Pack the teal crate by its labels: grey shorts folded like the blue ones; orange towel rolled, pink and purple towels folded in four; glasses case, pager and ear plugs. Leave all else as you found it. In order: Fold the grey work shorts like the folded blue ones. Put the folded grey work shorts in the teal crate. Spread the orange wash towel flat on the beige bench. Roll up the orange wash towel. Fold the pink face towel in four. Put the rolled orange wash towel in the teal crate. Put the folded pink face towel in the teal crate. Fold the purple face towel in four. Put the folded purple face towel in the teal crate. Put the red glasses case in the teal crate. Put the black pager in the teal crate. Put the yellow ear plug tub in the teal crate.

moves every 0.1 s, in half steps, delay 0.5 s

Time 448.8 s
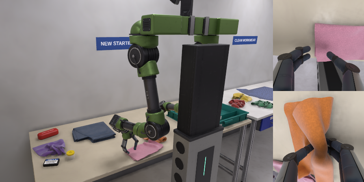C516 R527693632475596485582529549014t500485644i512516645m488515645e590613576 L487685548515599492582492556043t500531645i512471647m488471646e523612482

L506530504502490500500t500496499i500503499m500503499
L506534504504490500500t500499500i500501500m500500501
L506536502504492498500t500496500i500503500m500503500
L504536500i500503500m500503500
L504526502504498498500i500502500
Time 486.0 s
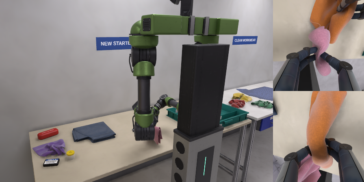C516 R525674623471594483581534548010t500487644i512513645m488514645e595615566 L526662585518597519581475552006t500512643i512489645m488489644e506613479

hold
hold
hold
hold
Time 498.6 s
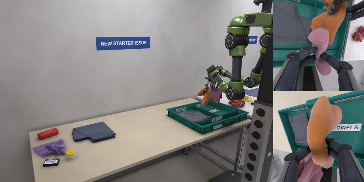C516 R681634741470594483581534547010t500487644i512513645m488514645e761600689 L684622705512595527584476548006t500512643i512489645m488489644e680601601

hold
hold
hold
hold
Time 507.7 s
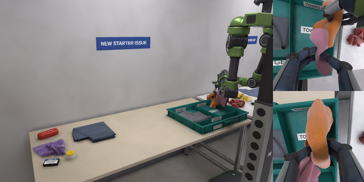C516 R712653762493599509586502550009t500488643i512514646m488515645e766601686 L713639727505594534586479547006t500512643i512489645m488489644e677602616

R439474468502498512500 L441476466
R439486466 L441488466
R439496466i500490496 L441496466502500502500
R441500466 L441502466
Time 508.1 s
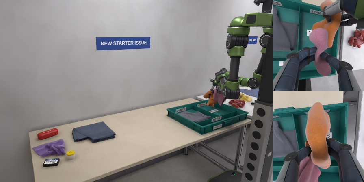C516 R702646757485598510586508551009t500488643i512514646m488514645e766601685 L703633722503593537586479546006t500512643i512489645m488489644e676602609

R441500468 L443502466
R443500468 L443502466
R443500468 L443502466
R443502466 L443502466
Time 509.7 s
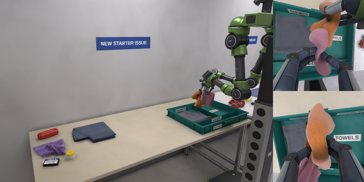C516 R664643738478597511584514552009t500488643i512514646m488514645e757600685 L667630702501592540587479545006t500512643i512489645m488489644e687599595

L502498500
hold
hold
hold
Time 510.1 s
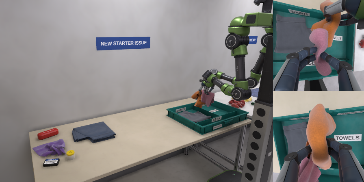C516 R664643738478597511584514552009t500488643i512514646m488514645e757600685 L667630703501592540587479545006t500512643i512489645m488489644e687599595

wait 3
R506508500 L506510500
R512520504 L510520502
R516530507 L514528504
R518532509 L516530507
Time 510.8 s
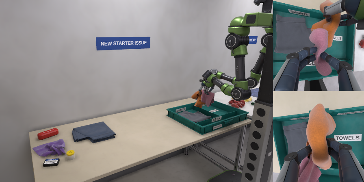C516 R664643738478597511584514552009t500488643i512514646m488514645e757600685 L667630703501592540587479545006t500512643i512489645m488489644e687599595

R518532509 L516532507
R520532509 L518532507
R524528511 L524526511
R530520513 L530520513
R535516517 L536514515
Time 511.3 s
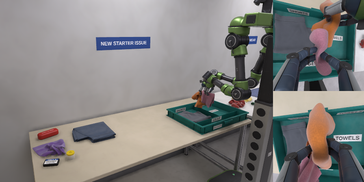C516 R666646739478597511584514552009t500488643i512514646m488514645e758600685 L668633703501592540587479545006t500512643i512489645m488489644e686599595

R537514517 L538512515
R537514517 L537512517
R537512519 L537512517
R537512519 L537512517
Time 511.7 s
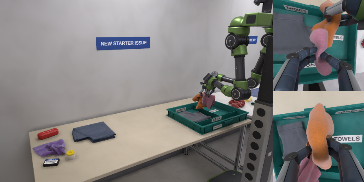C516 R668651740478597511584514552009t500488643i512514646m488514645e759601685 L671638705501592540587479545006t500512643i512489645m488489644e686599594

R537512519 L540512515
R537512517 L540512515
R537514517 L538512515
R536516515 L536514515
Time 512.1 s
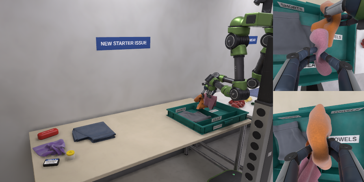C516 R675654744477597511584514552009t500488643i512514646m488514645e761601684 L677641708501592540587480545006t500512643i512489645m488489644e682600594

R534518513502500498500 L532518513
R532520511 L530518511
R530520511 L530520509
R528520511502502498500 L530520509
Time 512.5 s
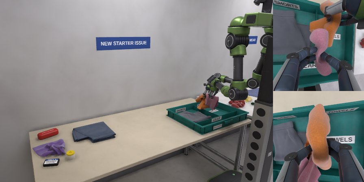C516 R680656747477597511584514552009t500488643i512514646m488514645e763601684 L683643711501592540587480545006t500512643i512489645m488489644e680600596

R528520511 L530520509
R530522511502502498500 L530522509
R530522511502500498500 L530522509
R530522511 L530520511
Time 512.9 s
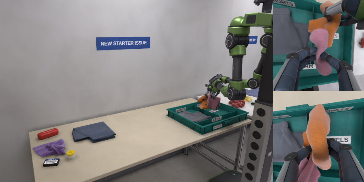C516 R685659749478597511584513552009t500488643i512514646m488514645e764601683 L688646713501592540587480545006t500512643i512489645m488489644e678600597

R530520511502500496500 L530520511
R528520511500500496500 L530518511
R528518511498500496500 L528516509
R530518511498500496500 L528514509498500498500
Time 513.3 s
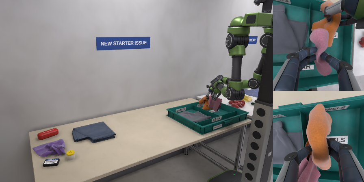C516 R690663752479597512585512551009t500488643i512514646m488514645e765602683 L693650715501592540587479545006t500512643i512489645m488489644e677601599

R530518509498500494500 L528514509
R530518511498502494500 L528514511498500498500
R530516511498502494500 L528514511498500498500
R528518511498500494500 L528514511498500498500
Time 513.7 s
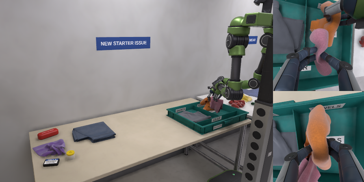C516 R695667754481597512585510552009t500488643i512514646m488514645e766601683 L697653717501592540587479545006t500512643i512489645m488489644e676601601

R528516511498500494500 L528514511498500498500
R528518511496500494500 L528514509498502498500
R530518509 L528514509
R530518509496500494500 L528514509498500498500
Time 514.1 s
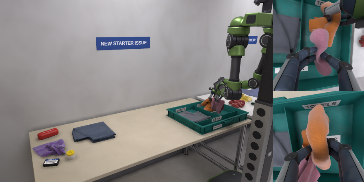C516 R700670756484598511586509551009t500488643i512514646m488514645e766601685 L702656719502592539586479546006t500512643i512489645m488489644e675602604

R528516509 L526512509498500498500
R520510507 L518508507
hold
R506502500500502498500
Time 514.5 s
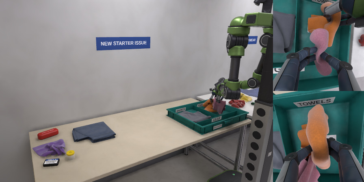C516 R704673757486599510586507551009t500488643i512514646m488514645e765601686 L706658721502593538586479546006t500512643i512489645m488489644e675602607

hold
R500498498 L502498498500500500500
hold
hold
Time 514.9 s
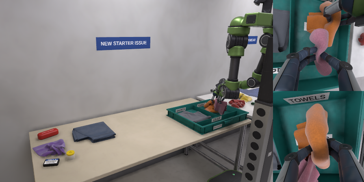C516 R708676759489599508586506551009t500488643i512514646m488514645e765601688 L710660723503593536586479546006t500512643i512489645m488489644e675602610

hold
hold
R502504498502500496500 L498502496502502496500
R504510498502500490500 L498504494504504492500
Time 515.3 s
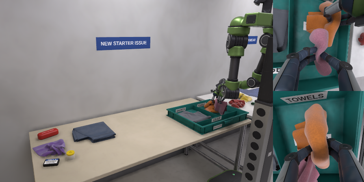C516 R709676759490599508586505550009t500488643i512514646m488514645e765601688 L710660723504593536586479546006t500512643i512489645m488489644e676602610

R506516498504500486500 L496508492506504490500
R508516498505502484500 L498508492508504488500
R508518498505502484500 L498508492508504488500
R508518498505502484500 L496508492508504488500
R508518498505502484500 L498508492508504488500
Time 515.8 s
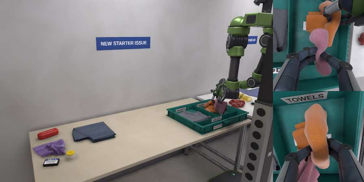C516 R709676759491599508586504550009t500488643i512514646m488514645e765601688 L710661723505593536586478546006t500512643i512489645m488489644e676602610

R508518498505500484500 L498508492508504488500
R508518498505502482500 L498508492508504488500
R508518498505502482500 L498508492508504488500
R504514498505502480500 L496508492506504488500
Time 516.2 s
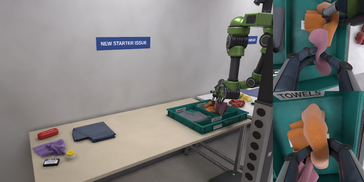C516 R710679760498599510587497550009t500488643i512514646m488515645e764601688 L710662722510591539586472543006t500512643i512489645m488490644e675602608

R502510498507500478500 L496506492506504488500
R502508498507500476500 L496506494506504490500
R500508498509500474500 L496506494506504490500
R502508498507500474500 L498506494508504490500
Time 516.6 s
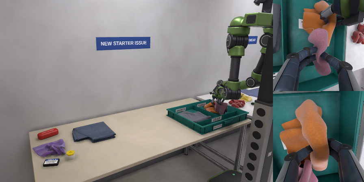C516 R712683760509599513586486549009t500489643i512514646m488515646e763600689 L710663721518588544584463539006t500512643i512490645m488490644e676602606

R500506498509500474500 L498504494508504490500
R500506498509500474500i500489496 L498506494506504490500
R502506498509500474500 L496506494506504490500t500483492
R502506498509500474500 L496506494506504488500
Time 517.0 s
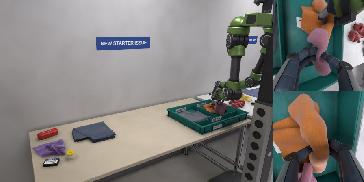C516 R712684760519597515584476548009t500489642i512514646m488515646e761600690 L709664720524586546583458537006t500512643i512490645m488490644e676602605

R502506498507500476500 L496506494506504488500
R502508496507500474500 L498506494506504490500
R502506498507500476500 L498504494506504490500
R500504498507500482500
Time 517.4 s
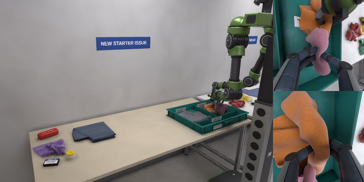C516 R713686760534592520579460546009t500489642i512515646m488515646e757599692 L709666719530582549581451533005t500512644i512490645m488490644e677602604

hold
L500500498
hold
hold
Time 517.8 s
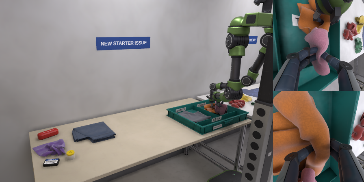C516 R713687760547585523573448544009t500490642i512515646m488515646e752597695 L708667719536579551578445530005t500513644i512490644m488490644e677602605

R496498496498500508500t500508497i500489496m500490496
R492496492498500514500t500507498i500490496m500491496
R488494490497500520500t500502500i500494498m500495498
R486492490497500524500t500495502i500500499m500500499
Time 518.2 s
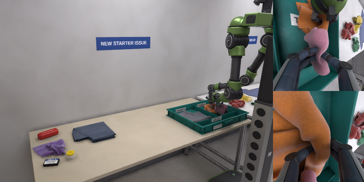C516 R713688760552582525570443543009t500490642i512515646m488515646e751597695 L708667719538577551577443528005t500513644i512490644m488490644e678602605

R482492485493500524500t500484503i500511500m500510500
R476490485491500524500t500490502i500505500m500504500
R473490483489500522500t500484501i500512500m500513500
R471490481487500524500t500494500i500504500m500505500
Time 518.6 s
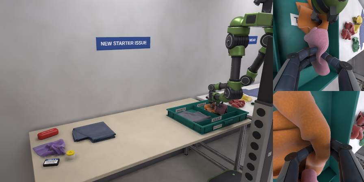C516 R712688759548584524572446544009t500489642i512515646m488516646e752597695 L708667719538577551577443528005t500513644i512490644m488490644e678602605

R473486481485500526500t500489500i500511500m500511500
R475482483485500528500t500497500i500504500m500504500
R478480485483500527500t500492500i500509500m500508500 L502498498502500500500
R480478487483500527500t500496500i500504500m500504500
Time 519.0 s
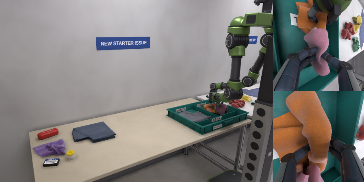C516 R709686757536591521579458545028t500477645i512522646m488522646e755599692 L708667719538577551577443528005t500513644i512490644m488490644e678602605

R486466494485500526500t500493500i500508500m500508500
R492452502487500524500t500496500i500504500m500504500
R496440508489500522500t500493500i500507500m500507500
R498436512489500518500t500496500i500504500m500504500
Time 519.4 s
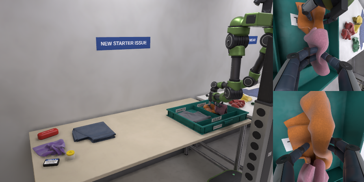C516 R703684754521597513584475548048t500467645i512532647m488532646e758599691 L708667719538577551577443528005t500513644i512490644m488490644e678602605

R499440522492500514500t500494500i500506500m500506500
R501446532t500497500
R501452540496500506500t500495500i500505500m500505500
R503456540t500497500
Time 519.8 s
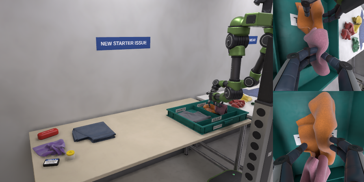C516 R701678754508600505586491550062t500460645i512539647m488539646e760600691 L708667719538577552577443528005t500513644i512490644m488490644e678602605

R503468530498500502500
hold
hold
hold
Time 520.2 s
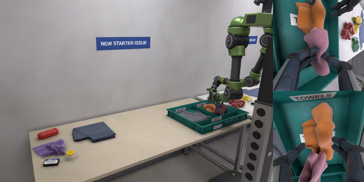C516 R701670757502600502587498550071t500455645i512544647m488544646e760599692 L708667719538577552577443528005t500513644i512490644m488490644e678602605

hold
R500498498
R500510504504500500500t500494500i500506500m500506500
R498534512510500500500
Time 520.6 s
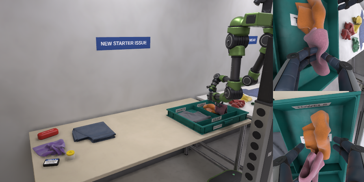C516 R701665762501600500587499550076t500453645i512546647m488546646e759598696 L708667719538577552577443528005t500513644i512490644m488490644e678602605

R497554520514500500500t500493500i500507500m500507500
R497566526518500499500t500493500i500507500m500507500
R497570530520500499500t500493500i500507500m500507500
R499572530520502499500t500491500i500509500m500509500
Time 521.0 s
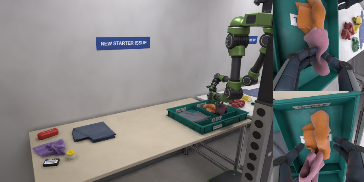C516 R701665762501600500587499550077t500453645i512546647m488546646e759598696 L708667719538577552577443528005t500513644i512490644m488490644e678602605

R499566524520502501500t500494500
R502556514518500503500t500495500i500505500m500505500
R502546506516500505500t500496500i500504500m500504500
R504540500514500504500
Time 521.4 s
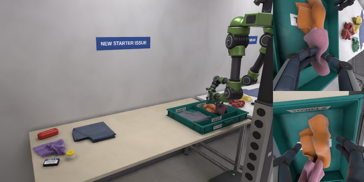C516 R700675767501600509587494550097t500442645i512556647m488556647e757598698 L708667719538577552577443528005t500513644i512490644m488490644e678602605

R504532498t500499500
R502524498508500502500
R502516500
R502512500
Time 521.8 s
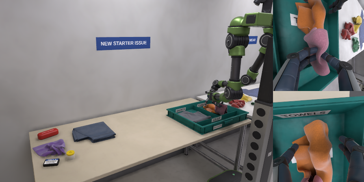C516 R700685770501598519587490548111t500435645i512564647m488564647e757597699 L708667719538577552577443528005t500513644i512490644m488490644e678602605

R502510498
R500508498
R498506502t500499500m500501500
R494504508
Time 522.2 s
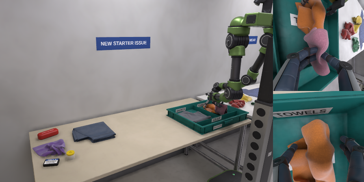C516 R701689770499597523587489548114t500434645i512565647m488565647e757597698 L708667719538577552577443528005t500513644i512490644m488490644e678602605

R492500512t500499500i500501500
R489500516t500499500
R489500516502500502500t500499500i500501500m500501500
R487498518t500499500
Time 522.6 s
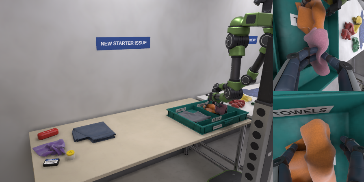C516 R701691771499597524587489548114t500434645i512565647m488565647e757597699 L708667719538577552577443528005t500513644i512490644m488490644e678602605

R487500516t500498500i500501500
R487498516
R487498516502500500500i500501500m500501500
R487498516
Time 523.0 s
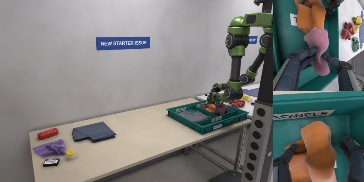C516 R699692773499597524587489548117t500432645i512566647m488566647e755596701 L708667719538577552577443528005t500513644i512490644m488490644e678602605

R487498518502500502500t500499500i500501500
R487498518
R489498518i500501500m500501500
R487498518502500500500
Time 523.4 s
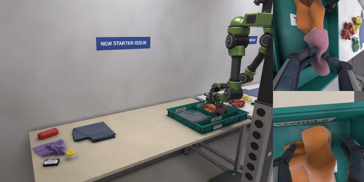C516 R697691776498597524587490548120t500430645i512567647m488567647e753594705 L708667719538577552577443528005t500513644i512490644m488490644e678602605

R490494512502500500500t500499501i500501500m500501500
R494482508502500502500
R498472502t500498500i500501500m500501500
R500466500500500504500t500499500i500501500
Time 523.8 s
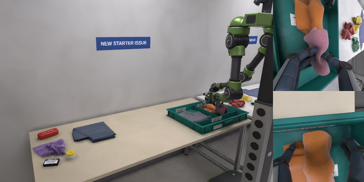C516 R695692779497597525587490548122t500429645i512569647m488568646e751592708 L708667719538577552577443528005t500513644i512490644m488490644e678602605

R504460494496500502500
R511454484492500500500t500501500
R515448474488500498500t500501500m500501500
R515444470488498498500
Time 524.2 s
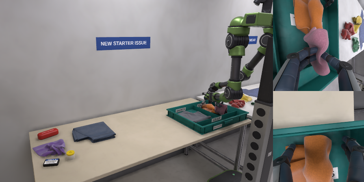C516 R693690781497597526587490548125t500428646i512570647m488570646e749591711 L708667719538577552577443528005t500513644i512490644m488490644e678602605

R517444469486498498500
R517442469486498496500
R517442469486500496500t500499500i500501500
R517444467486500496500
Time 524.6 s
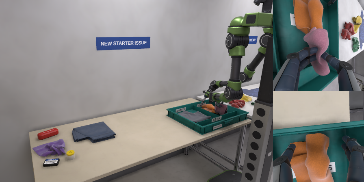C516 R694684780496597523587492548126t500428646i512571646m488571646e752593708 L708667719538577552577443528005t500513644i512490644m488490644e678602605

R513454472488500498500
R509470482492500498500
hold
hold
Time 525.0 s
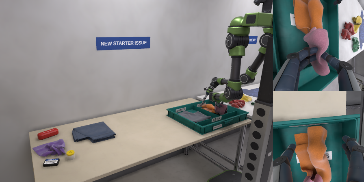C516 R697675775497599516587494549126t500428646i512571646m488572646e755596703 L708667719538577552577443528005t500513644i512490644m488490644e678602605

hold
hold
R506504490496498510500t500504500i500495500m500495500
R511512484491498520500t500509500i500490500m500494500
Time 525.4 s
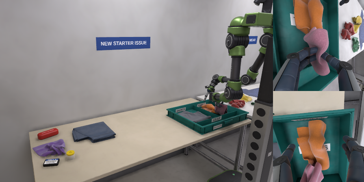C516 R699668771499599510587496549126t500427646i512572646m488572646e757597700 L708667719538577552577443528005t500513644i512490644m488490644e678602605

R517520479489496528500t500510500i500495500m500494500
R517522477487496532500i500493500m500492500
R519522477487496532500t500504499m500494500
R517522477487496532500t500507500i500492500m500492500
R517522477487496532500t500502500i500499500m500499500
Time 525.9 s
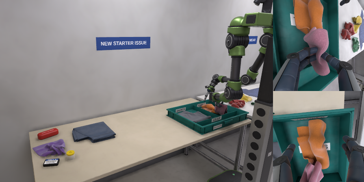C516 R699668771498600509587497550125t500428646i512571647m488570646e757597700 L708667719538577552577443528005t500513644i512490644m488490644e678602605

R517524477487496532500t500505501i500496501m500495501
R513528482489498526500t500503500i500497500m500496500
R508530488493498520500t500504500i500496500m500495500
R506534492494498514500t500503500i500497500m500496500
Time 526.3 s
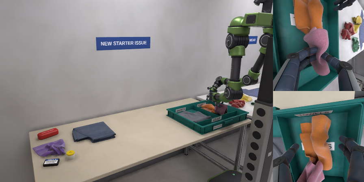C516 R701672767480598501584517551104t500439646i512560647m488560646e761598698 L708667719538577552577443528005t500513644i512490644m488490644e678602605

R504534494496498512500t500504500i500496500m500495500
R504536496496498512500i500496500
R504534496496498512500i500496500
R504536494496498512500t500503500i500498500m500497500
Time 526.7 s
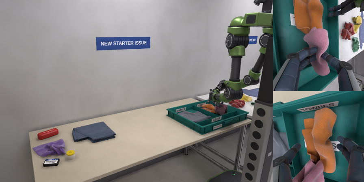C516 R703676764466594495580532551095t500444646i512557647m488556647e763598699 L708667719538577552577443528005t500513644i512490644m488490644e678602605

R504532496496498510500t500508500i500494500m500493500
R502524496t500504500i500496500m500495500
R500512496498500504500t500506500i500492500m500495500
R498506496i500495500m500495500
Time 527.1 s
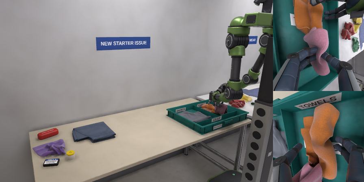C516 R704682763458590491576540551086t500448646i512552647m488550647e762596705 L708667719538577552577443528005t500513644i512490644m488490644e678602605

R498502496t500508500i500492500m500491500
R498502496t500503500i500498500m500498500
R498500496t500505499i500496500m500496500
R498500496t500511498i500491499m500492499
